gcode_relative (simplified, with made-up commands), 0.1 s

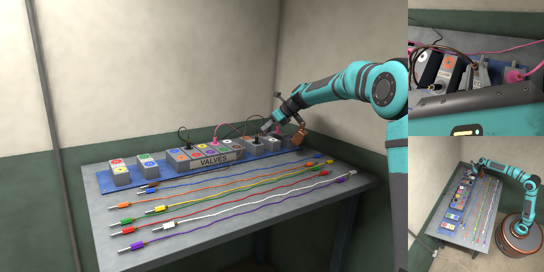R 880 -313 93, 64 27 -72, 37 -93 -2, 14. Base. Camera 11 512 452, 82 -48 -32, -50 -86 0

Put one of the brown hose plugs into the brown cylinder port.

G91 G1 X-0.4 Y-0.2 Z-5.1 A0.0 B0.0 C0.0 S0.1
